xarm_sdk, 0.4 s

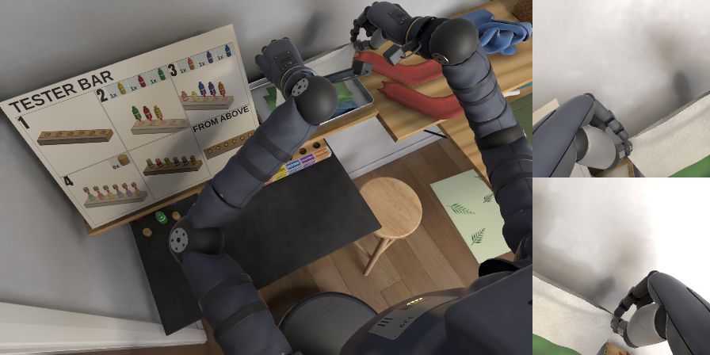R 625 -234 541, 43 12 -89, 90 -3 43, 0, tips 15 40 123, 16 55 124, 7 45 63, -10 43 56, -22 42 51. L 632 -50 539, 42 -16 -89, -90 3 -43, 0, tips 16 -39 124, 16 -54 125, 7 -45 63, -10 -43 56, -22 -42 51. Base. Camera 200 219 1085, 38 -20 -90, -47 -88 0
right.set_servo_cartesian([625.1, -233.9, 540.5, 154.2, -6.9, 91.4])
right.set_gripper_position(0)
right.move_thumb(15.3, 40.2, 123.1)
right.move_index(16.4, 55.3, 124.1)
right.move_middle(6.9, 44.6, 62.7)
right.move_ring(-9.8, 43.0, 55.9)
right.move_little(-22.2, 41.5, 51.1)
left.set_servo_cartesian([631.6, -50.3, 539.0, -154.1, -7.6, -95.5])
left.set_gripper_position(0)
left.move_thumb(15.8, -38.6, 123.7)
left.move_index(16.4, -54.0, 124.5)
left.move_middle(6.6, -45.1, 62.7)
left.move_ring(-10.1, -42.8, 55.8)
left.move_little(-21.7, -41.6, 51.1)
base.move(0.0, 0.0, 0.0)

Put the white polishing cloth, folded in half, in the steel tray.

right.set_servo_cartesian([661.6, -234.5, 534.5, 155.3, -6.8, 91.3])
right.move_thumb(16.3, 50.2, 119.4)
right.move_index(18.1, 45.2, 120.1)
right.move_middle(6.9, 44.7, 62.6)
right.move_ring(-9.8, 43.1, 55.8)
right.move_little(-21.9, 41.5, 51.1)
left.set_servo_cartesian([668.5, -51.7, 533.2, -155.2, -7.5, -95.3])
left.move_thumb(16.8, -50.6, 119.8)
left.move_index(18.0, -42.1, 119.6)
left.move_middle(6.6, -45.1, 62.6)
left.move_ring(-10.6, -42.2, 56.2)
left.move_little(-21.3, -41.6, 51.1)
